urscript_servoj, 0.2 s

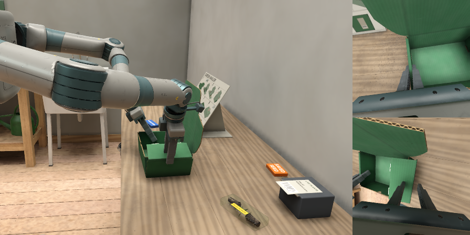R joints 82 42 -95 86 100 -66 39, 664 -201 100, -1 34 -94, 3 -94 -34, 43. L joints 83 24 -111 109 -137 73 -79, 645 78 54, 52 2 -86, 3 -100 0, 9. Torso joints 746. Base. Camera 483 -1150 542, 20 93 -30, 98 -19 5
servoj([1.4294, 0.7285, -1.6557, 1.5077, 1.7444, -1.1519, 0.6821]) # right
rq_move(169) # right
servoj([1.4526, 0.4199, -1.9401, 1.9026, -2.3956, 1.2764, -1.3800]) # left
rq_move(238) # left
set_torso([0.746])
set_base([0.000, 0.000, 0.0000])

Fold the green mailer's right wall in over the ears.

servoj([1.4239, 0.6857, -1.6571, 1.5146, 1.7231, -1.1389, 0.7361]) # right
servoj([1.4544, 0.4191, -1.9367, 1.8927, -2.3716, 1.2641, -1.3956]) # left
rq_move(255) # left
set_base([0.000, 0.000, -0.0003])
